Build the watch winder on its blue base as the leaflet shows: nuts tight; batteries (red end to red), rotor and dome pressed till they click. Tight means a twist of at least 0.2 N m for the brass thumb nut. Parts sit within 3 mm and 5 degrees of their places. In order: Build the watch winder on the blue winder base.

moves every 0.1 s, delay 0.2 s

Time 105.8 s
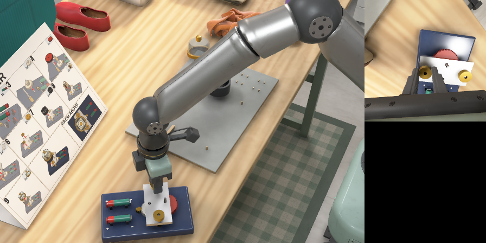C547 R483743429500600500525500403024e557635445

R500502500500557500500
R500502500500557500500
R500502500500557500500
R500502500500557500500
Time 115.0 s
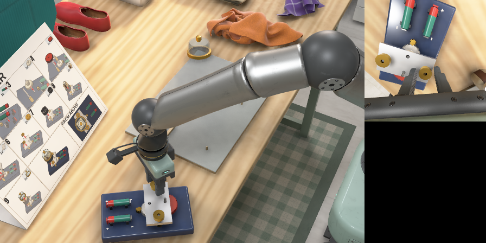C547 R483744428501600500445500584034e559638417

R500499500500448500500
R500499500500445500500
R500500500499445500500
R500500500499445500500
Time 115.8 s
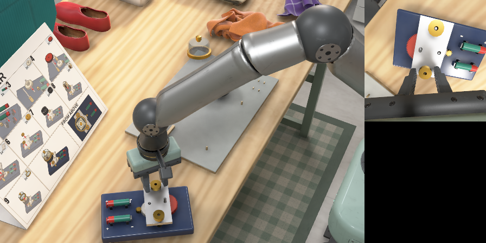C547 R483744429500600500415500448034e558635431

R500500499500445500500
R500501500500445500500
R501501500500445500500
R500500500500445499500
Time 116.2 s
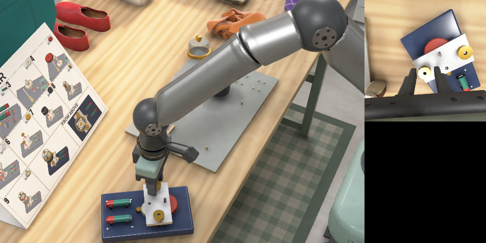C547 R483744428499600500483500401034e557634439

R500500500500445500500
R500500500500445500500
R500500500500445500500
R500500500500445500500
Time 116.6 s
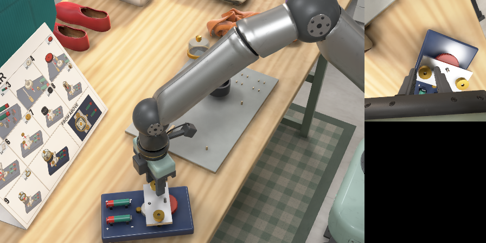C547 R483744428500600500563500422034e556635447

R500500500500445500500
R500500500500445500500
R500500500500445500500
R500500500500445500500
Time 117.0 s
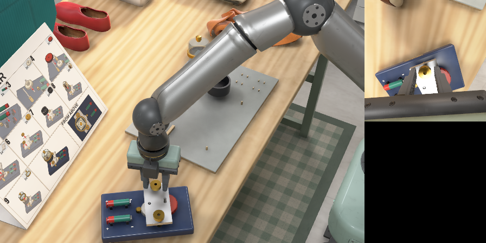C547 R483744428500600500600500496034e555637454

R500500500500446500500
R500500500500453500500
R500500500500463500500
R500500500500479500500
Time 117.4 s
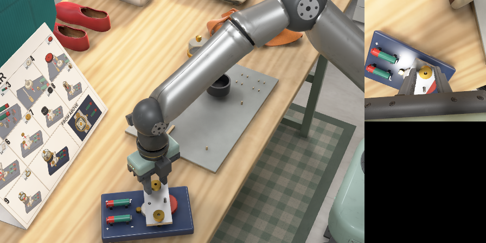C547 R483744428500600500570500571034e554641462

R500501500500493500466
hold
hold
hold
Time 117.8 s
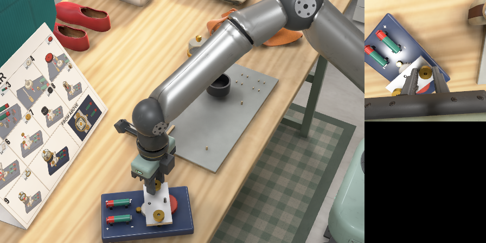C547 R483744429500600500549500587024e554642465

R500500499499503500500
R500500499499516500500
R500500499500531500500
R500500499500543500500
